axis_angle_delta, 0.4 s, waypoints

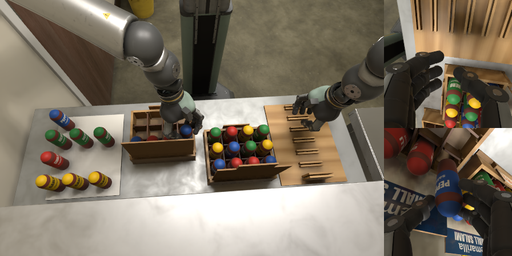R 519 -134 170, 23 18 -96, -61 80 1, 36, tips 0 -26 145, 23 23 146, 0 27 147, -23 19 146. L 500 230 171, -16 0 -99, 99 -2 -16, 15, tips 0 17 145, 23 -15 146, 0 -15 146, -23 -15 146. Base. Camera 767 -141 769, -39 4 -92, 8 100 1

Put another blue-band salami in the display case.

right position: 0.3 0.0 -0.7; gripper: 2.1; thumb: 0.0 0.6 -0.1; index: 0.0 0.0 0.0; middle: 0.0 -0.7 -0.2; ring: 0.0 -0.1 0.0
left position: 0.0 0.0 0.0; gripper: 1.5; thumb: 0.0 -0.1 0.0; index: 0.0 0.0 0.0; middle: 0.0 0.0 0.0; ring: 0.0 0.0 0.0
base: 0.0 0.0 0.0
